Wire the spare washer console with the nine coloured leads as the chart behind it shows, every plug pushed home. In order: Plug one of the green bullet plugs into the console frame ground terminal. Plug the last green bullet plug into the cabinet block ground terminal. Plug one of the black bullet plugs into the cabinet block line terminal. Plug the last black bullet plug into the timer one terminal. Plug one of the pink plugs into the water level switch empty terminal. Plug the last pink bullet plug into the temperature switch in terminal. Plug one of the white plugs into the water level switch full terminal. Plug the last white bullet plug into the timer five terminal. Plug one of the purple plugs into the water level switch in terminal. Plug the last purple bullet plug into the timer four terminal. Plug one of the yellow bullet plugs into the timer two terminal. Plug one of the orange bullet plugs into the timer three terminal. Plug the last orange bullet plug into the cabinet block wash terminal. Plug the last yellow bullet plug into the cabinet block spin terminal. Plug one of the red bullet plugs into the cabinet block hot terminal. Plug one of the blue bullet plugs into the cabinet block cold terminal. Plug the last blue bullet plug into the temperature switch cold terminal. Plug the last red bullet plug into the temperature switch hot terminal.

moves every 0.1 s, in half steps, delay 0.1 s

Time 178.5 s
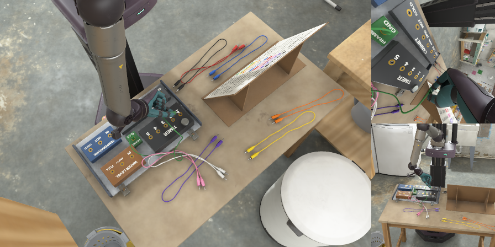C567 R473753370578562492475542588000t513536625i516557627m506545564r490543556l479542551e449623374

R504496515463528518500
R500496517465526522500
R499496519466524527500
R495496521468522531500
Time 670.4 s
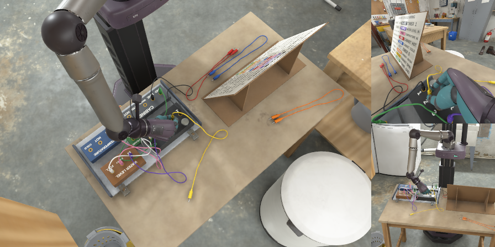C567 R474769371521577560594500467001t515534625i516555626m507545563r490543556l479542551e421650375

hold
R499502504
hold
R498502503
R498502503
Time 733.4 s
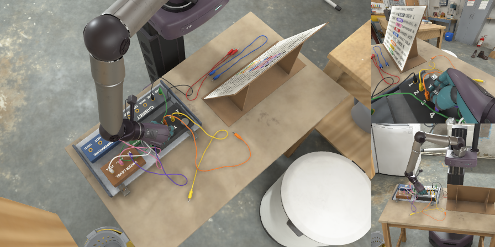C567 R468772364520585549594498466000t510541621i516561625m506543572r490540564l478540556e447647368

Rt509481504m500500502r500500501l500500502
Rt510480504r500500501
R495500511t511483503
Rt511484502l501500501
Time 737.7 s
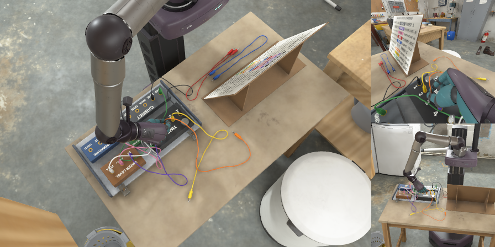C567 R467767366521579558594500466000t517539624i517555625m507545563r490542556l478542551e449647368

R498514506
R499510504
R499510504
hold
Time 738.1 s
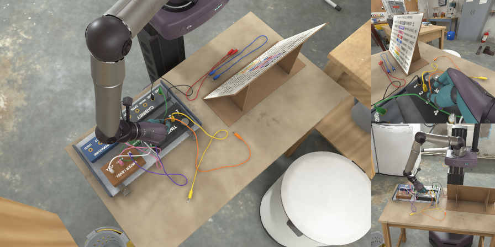C567 R466768366521579558594500466000t517539624i517555625m507546563r490543555l478542551e448647368

R499512504
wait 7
R500504503
R500498503
R500498503t499506497i501494497m500500502r500499502l500499501
R500498503t498497499i499503499m500498507r500498506l501498505
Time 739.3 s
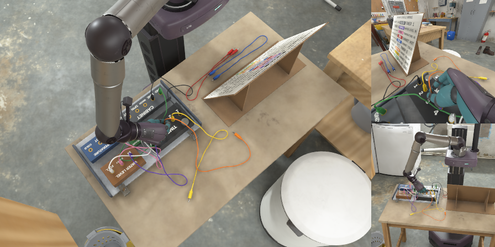C567 R466768366521579558594500466000t517539624i517555625m507546563r490543555l478542551e448647368

Rt498491500i498509500m500499507r500498509l501498506
Rt498490501i498510501r500498508l501498507
Ri499508501m500500502r500499506
Rt500497500i500503500m499500502r500500504
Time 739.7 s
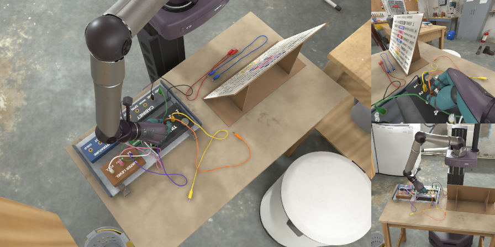C567 R466767366521579558594500466007t515532624i515562625m507544570r490541564l479540557e448647368

Rr500500503l500500501
Rm500500502
Rm500500502
hold
Rr501500500
Rm500499501
Rr500500499
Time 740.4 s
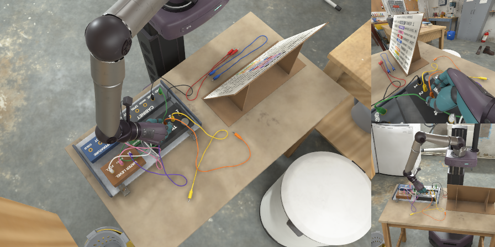C567 R466767366521579558594500466011t515529624i515565625m506544573r490540568l478539560e448647368

Rr500500499
R500490500
R497476493r500500499e509482501
R495454487499500502500e514464505
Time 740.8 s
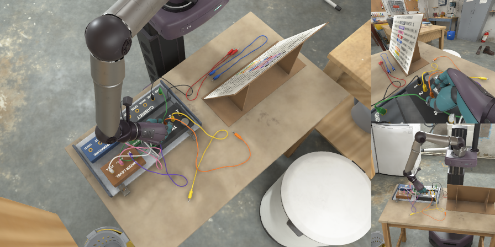C567 R466767366521579558594500466010t515529624i515565625m506543574r491540567l479539560e448647368

R494434484496502502500e518442513
R494410484493506507500
R495390489489512512500
R498374496486518520500
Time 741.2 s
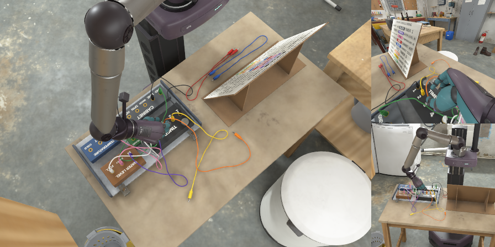C567 R465755363520581555593502464010t515529624i515565625m506543574r490540566l478539560e451638370

R500364500484524523500
R502360504484526526500
R502358504483530527500
R503360507485532528500
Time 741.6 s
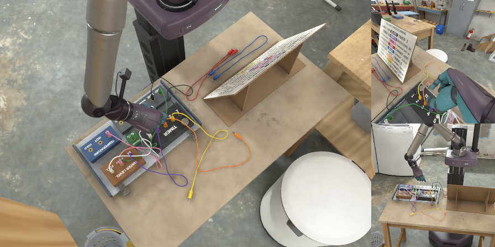C567 R465733362515588545587510451010t515529624i515565625m506543574r490540566l478539560e458614382

R503364507485534528500
R508370506488534528500
R516376501488536528500
R533388499489536529500
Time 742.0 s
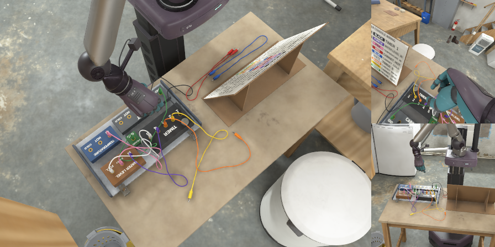C567 R465711362508593535573519434010t515529624i515565625m506543574r490540566l478539560e470593404

R556406493489538529500
R578428489490538528500
R595452483490538528500
R604472480493538527500
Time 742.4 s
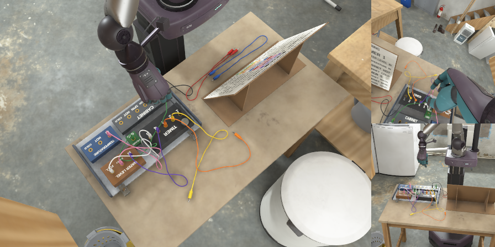C567 R474696361498596529553525419010t515529624i515565625m506543574r490540566l478539560e480584427

R608488478493540527500
R608496478492540526500
R607502480491540523500e528500505
R608504483491540523500
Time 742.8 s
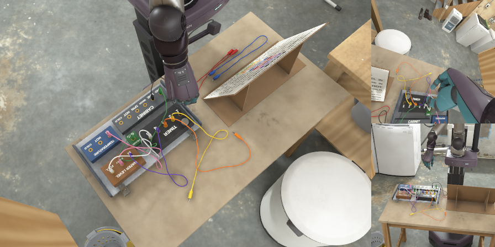C567 R492693357489596527529529409010t515529624i515565625m506543574r490540566l478539560e484582437

R611510488492540526500
R616518491492542526500
R613526499492542526500
R610536507492542526500
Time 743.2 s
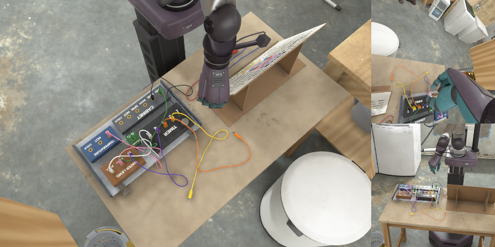C567 R510696355481595527503528404010t515529624i515565625m506543574r490540566l478539560e492583434

R606548513493540527500
R598564517493540527500
R585582515495540528500
R567602513495540528500
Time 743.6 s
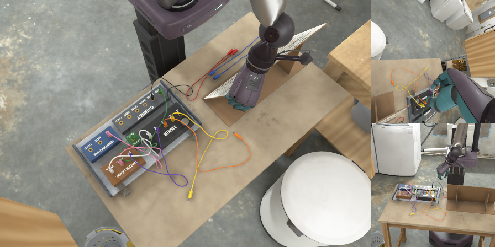C567 R528704357473592528477522405010t515529624i515565625m506543574r490540566l478539560e510588427

R545620509496540527500
R525632506496538527500
R510638502497536525500
R503640500499532526500
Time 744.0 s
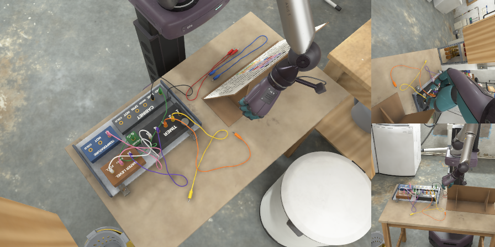C567 R535724359465588533453514413010t515529624i515565625m506543574r490540566l478539560e534604419

R498640499499530526500
R497640500500526524500
R497636500499524522500
R497628500500520517500
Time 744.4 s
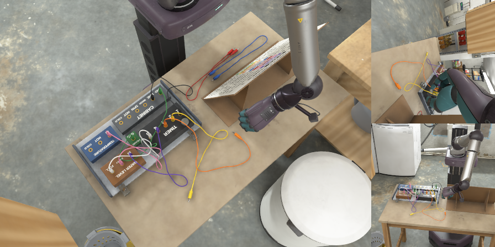C567 R536747359458582540437505423010t515529624i515565625m506543574r490540566l478539560e550627410

R497612500499514512500
R497594500500508507500
R497572500
R497552500
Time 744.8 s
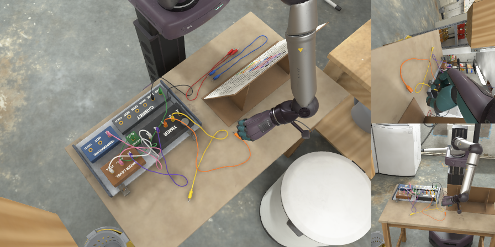C567 R536766359456578543431500428010t515529624i515565625m506543574r490540566l478539560e557648404

R497528500
hold
hold
hold
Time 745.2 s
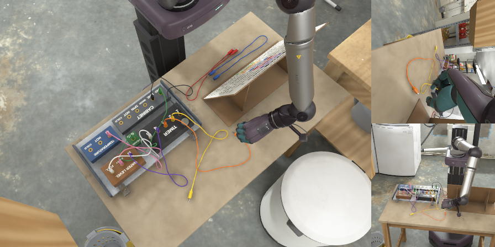C567 R536771359456578543430500428010t515529624i515565625m506543574r490540566l478539560e557654403

hold
hold
R496498499
hold
R494498498
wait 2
R497500500
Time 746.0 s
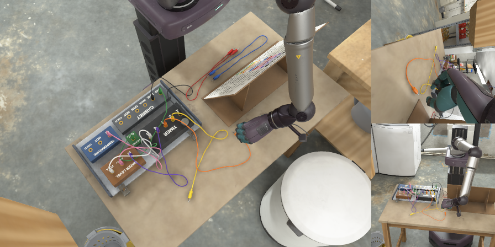C567 R535771359456579543431500428010t515529624i515565625m506543574r490540566l478539560e557654403

hold
hold
R499510502504500508500
R499522502510500517500
R496532502517500524500
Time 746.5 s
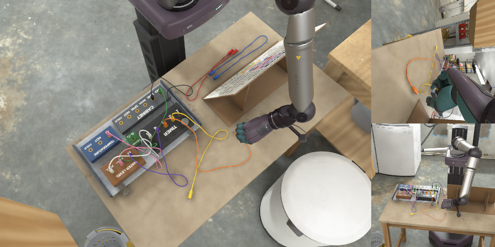C567 R535772359454577544431500428010t515529624i515565625m506543574r490540566l478539560e557655403

R497534500518500527500
R497536500519498528500
R499536502518498527500
R499536502512498521500
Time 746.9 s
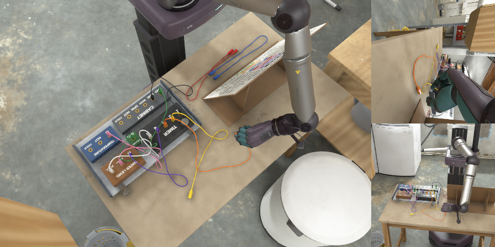C567 R535777359442564551431496427010t515529624i515565625m506543574r490540566l478539560e557669400

R497534500
R497528500
R496520499
R497512500
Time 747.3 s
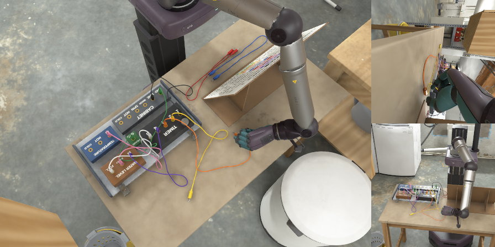C567 R535782359438557553432494427010t515529624i515565625m506543574r490540566l478539560e555681399

hold
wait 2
R497500500
R500504500500498500500
R500512500
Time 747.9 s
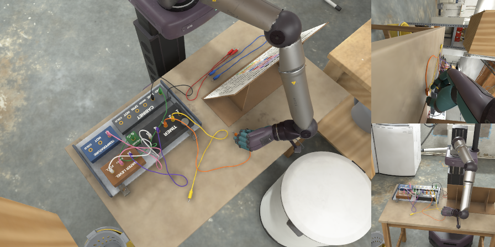C567 R535784359438557553432494427010t515529624i515565625m506543574r490540566l478539560e555683399

R499520502
R497520500
R494516501
R497510500
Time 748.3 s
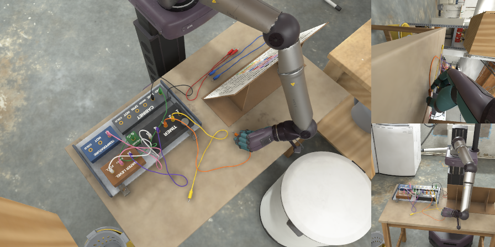C567 R535786359437557553433494426010t513529624i515565625m506543574r490540566l478539560e554686399

R496508502t504500500
Rt503505500i500496500
hold
hold
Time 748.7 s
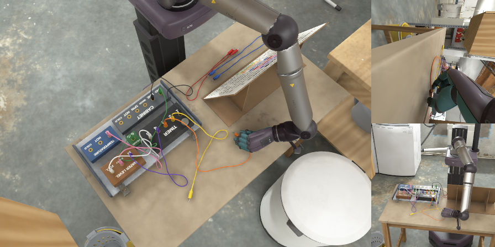C567 R535787359437557553433494426010t512529624i515565625m506543574r490540566l478539560e554687399

Rt504505500i501494500
Rt503505500
Ri501493500
Rt503505500i501492499
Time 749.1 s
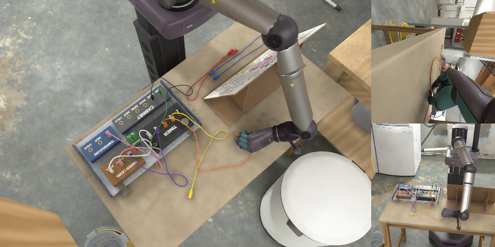C567 R535787359437557552433493426004t512534624i515563626m506543574r490540566l478539560e554687399

Rt503505500i502490499
Ri502489499
Rt502500500
Rt503505499i502490497
